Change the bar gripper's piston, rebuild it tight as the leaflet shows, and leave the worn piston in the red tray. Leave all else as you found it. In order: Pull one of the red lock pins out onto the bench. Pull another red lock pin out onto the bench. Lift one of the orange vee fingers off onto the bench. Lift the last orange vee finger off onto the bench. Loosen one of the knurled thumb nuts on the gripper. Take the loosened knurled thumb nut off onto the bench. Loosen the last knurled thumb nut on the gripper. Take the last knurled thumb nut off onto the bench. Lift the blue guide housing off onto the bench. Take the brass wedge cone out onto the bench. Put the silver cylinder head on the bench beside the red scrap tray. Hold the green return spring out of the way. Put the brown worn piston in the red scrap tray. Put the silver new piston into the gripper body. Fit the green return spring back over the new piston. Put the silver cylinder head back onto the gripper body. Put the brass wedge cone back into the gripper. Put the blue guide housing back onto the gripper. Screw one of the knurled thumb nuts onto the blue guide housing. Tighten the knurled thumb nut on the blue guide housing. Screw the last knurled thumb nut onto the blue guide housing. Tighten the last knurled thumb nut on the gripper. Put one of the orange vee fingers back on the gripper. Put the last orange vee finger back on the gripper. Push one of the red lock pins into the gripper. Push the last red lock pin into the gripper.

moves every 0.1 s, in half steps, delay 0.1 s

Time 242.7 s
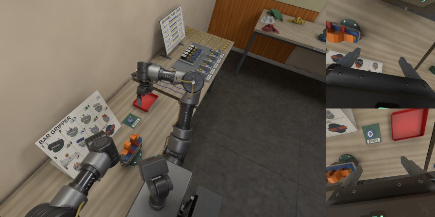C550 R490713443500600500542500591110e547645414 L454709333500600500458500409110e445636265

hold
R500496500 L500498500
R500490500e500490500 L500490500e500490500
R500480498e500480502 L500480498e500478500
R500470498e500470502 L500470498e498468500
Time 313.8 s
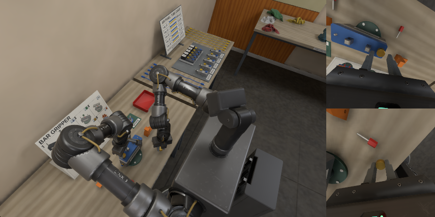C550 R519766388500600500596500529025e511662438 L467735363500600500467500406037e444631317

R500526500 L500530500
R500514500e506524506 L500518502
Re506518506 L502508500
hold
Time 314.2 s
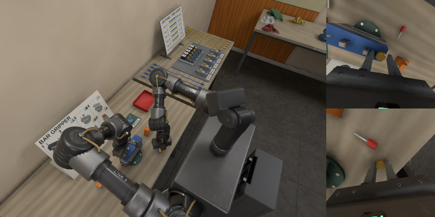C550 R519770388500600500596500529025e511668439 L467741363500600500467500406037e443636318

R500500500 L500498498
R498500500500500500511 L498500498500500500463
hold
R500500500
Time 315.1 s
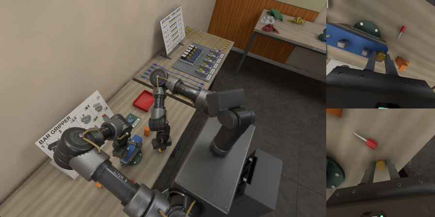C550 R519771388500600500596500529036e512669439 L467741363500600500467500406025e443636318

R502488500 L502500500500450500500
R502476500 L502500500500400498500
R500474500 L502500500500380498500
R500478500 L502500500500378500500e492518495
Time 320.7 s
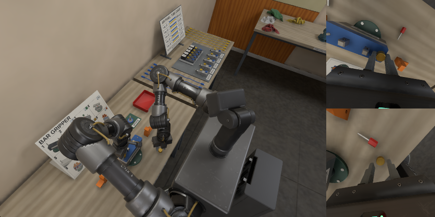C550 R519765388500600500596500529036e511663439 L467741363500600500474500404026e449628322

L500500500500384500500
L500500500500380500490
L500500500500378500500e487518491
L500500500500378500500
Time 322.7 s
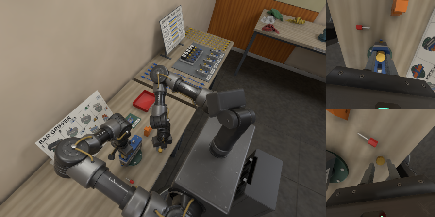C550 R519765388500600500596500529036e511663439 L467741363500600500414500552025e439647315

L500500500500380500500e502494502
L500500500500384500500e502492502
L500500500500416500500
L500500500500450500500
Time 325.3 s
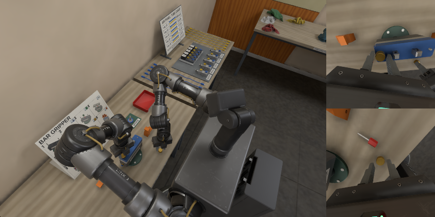C550 R519765388500600500596500529036e511663439 L467741363500600500582500557034e445633319

L500500500500620500500e513480507
L500498500500620500500
L500498500500620500500e504494502
L500500500500622500500
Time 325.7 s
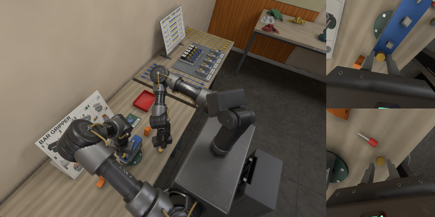C550 R519765388500600500596500529036e511663439 L467741363500600500598500483034e448629321

L498500500500620500500
L500500498500620500500e498502498
L502500500500620500500
L500500500500620500500
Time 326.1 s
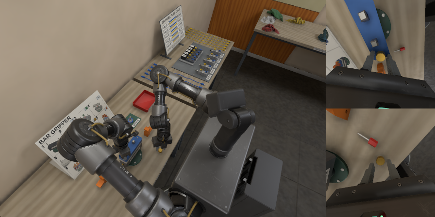C550 R519765388500600500596500529036e511663439 L467741362500600500538500407034e448629321

L500498500500614500485
L500500500500578500500
L500500500
L500500500500466500500
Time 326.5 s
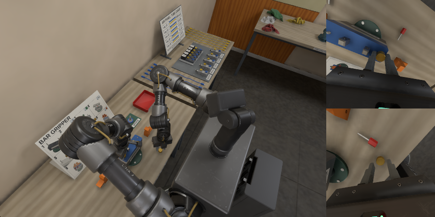C550 R519765388500600500596500529036e511663439 L467741362500600500471500404026e450627322

L500500500500410500500
L500500500500382500500e485516491
L500500500500380500490
L500500500500378500500
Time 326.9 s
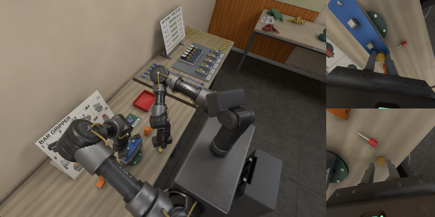C550 R519765388500600500596500529036e511663439 L467741363500600500534500406026e448629321

L500500500500378500500
L500500500500378500500e487516491
L500500500500380500500
L500500500500380500500
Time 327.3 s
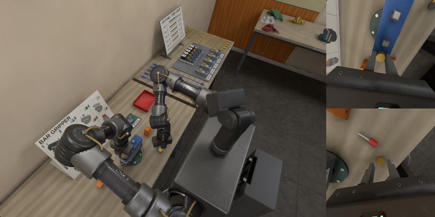C550 R519765388500600500596500529036e511663439 L467741363500600500591500459025e445633319

L500500498500380500500e489520493
L500500498500380500500
L500500500500380500500
L500500500500380500500e492518495
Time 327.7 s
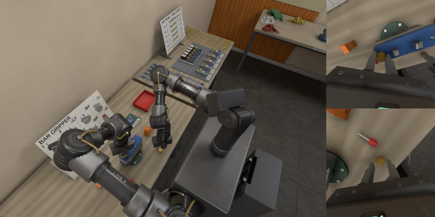C550 R519765388500600500596500529036e511663439 L467741363500600500584500554025e442638317

L502500500500378500500
L502500500500380500500
L502500500500380500500e491516493
L502500500500378500500
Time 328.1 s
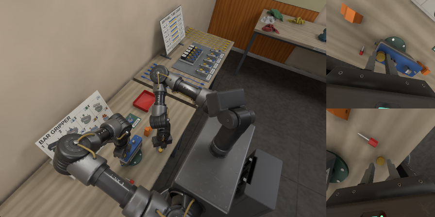C550 R519765388500600500596500529036e511663439 L467741363500600500510500600025e440642316

L502500500500378500500
L502500502500380500500e494518496
L502500502500378500500
R502500500 L502500502500380500500e500496500
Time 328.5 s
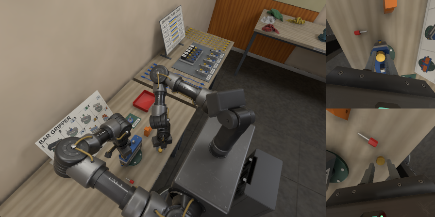C550 R519765388500600500596500529036e511663439 L467741362500600500428500569025e439646315

L502500502500380500500e502492502
L502500502500380500500
L500500502502386500500e496516496
L500500502502416500500
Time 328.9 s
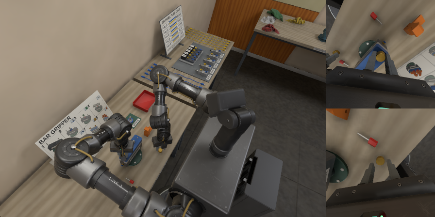C550 R519765388500600500596500529036e511663439 L467741362500600500401500488025e439647315

L500500502502452500510
L500500502500484500509
L500500502500514500500
L500500500500560500500
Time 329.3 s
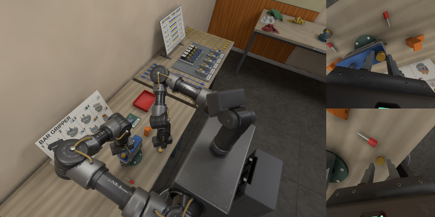C550 R519765388500600500596500529036e511663439 L467741363500600500409500458035e439649314

L500498498502600500500e504480500
L502498498500616500500
L502500500500620500500
L500500500500620500500e504480502
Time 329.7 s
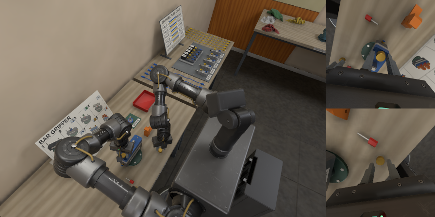C550 R519765388500600500596500529036e511663439 L467741362500600500402500519034e439645315

L498500500500622500500
L500500500500620500500
L500500500500622500500e508478505
L500498500502622500500
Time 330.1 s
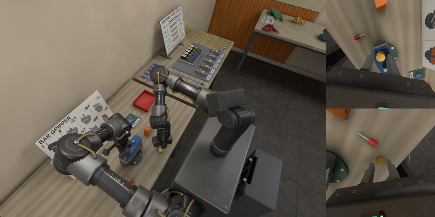C550 R519765388500600500596500529036e511663439 L467741363500600500464500593034e441642316

L500498500502618500500
L500500500500618500500e511478507
L500500498500620502500
R500500500 L500500500500620502500
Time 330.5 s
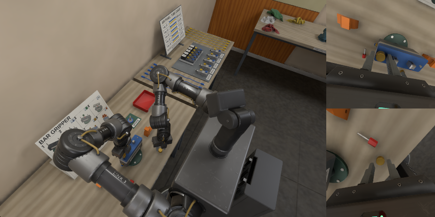C550 R519765388500600500596500529036e511663439 L467741363500600500549500587034e443637317

L502498500500622500500
L500500500500622500500e513476507
L500500502502620500500
L500500500500620500500
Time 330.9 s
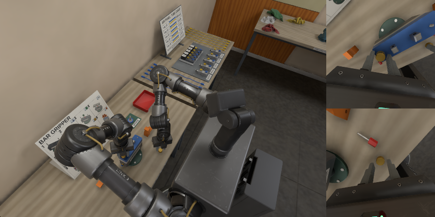C550 R519765388500600500596500529036e511663439 L467741363500600500599500515034e445633319

L502500498500620500500
L500498500500622500500e515478509
L500500500500620500500e508488505
L500500500500620500500e500498500
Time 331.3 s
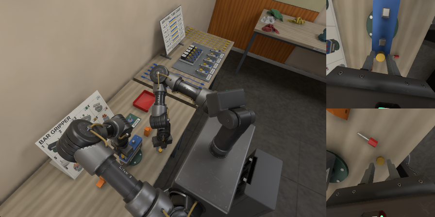C550 R519765388500600500596500529036e511663439 L467741363500600500574500433034e448629321

L500500500500622500500
L500498500500620500500e498502498
L500498500500614500500
L500500500500570500500
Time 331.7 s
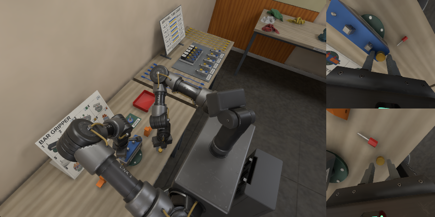C550 R519765388500600500596500529036e511663439 L467741363500600500495500400034e448629321

L500500500500526500500
hold
L500500500500500500500
L500500500500502500484
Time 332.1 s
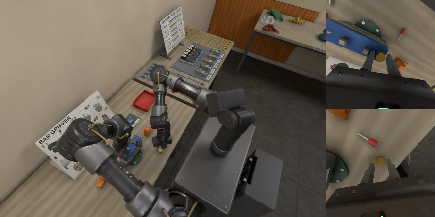C550 R519765388500600500596500529036e511663439 L467741363500600500474500404034e448628321

L500500498500508500500
L500500498500504500500
L500500500500460500500
L500500500500410500500
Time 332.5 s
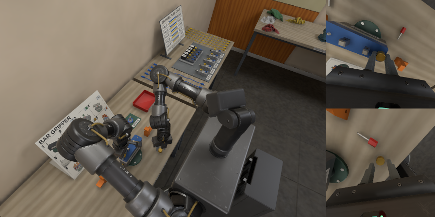C550 R519765388500600500596500529036e511663439 L467741363500600500474500403025e448628321

L500500500500384500500
L500500500500378500500
L500500500500378500490
L500500500500378500500e489516493
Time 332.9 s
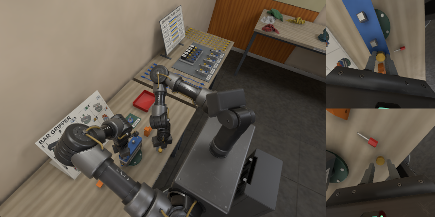C550 R519765388500600500596500529036e511663439 L467741363500600500555500416025e445632319

L500500500500378500500
L500500500500380500500
L500500500500380500500
L500500500500380500500e492516495
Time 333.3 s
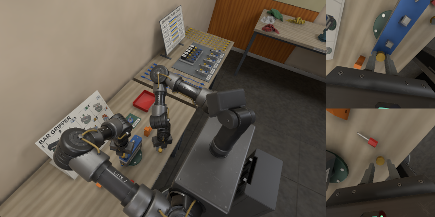C550 R519765388500600500596500529036e511663439 L467741363500600500600500491025e443637317

L500500500500380500500
L500500500500378500500
L500500500500378500500e492520495
L500500500500378500500
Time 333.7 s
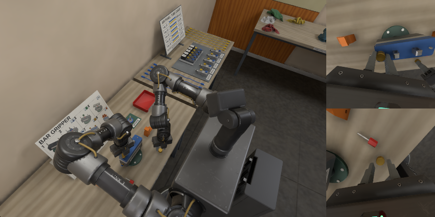C550 R519765388500600500596500529036e511663439 L467741363500600500570500572025e441641316

L500500500502378500500
L500500500502378500500e494518494
L500500500500380500500
L500500500500378500500
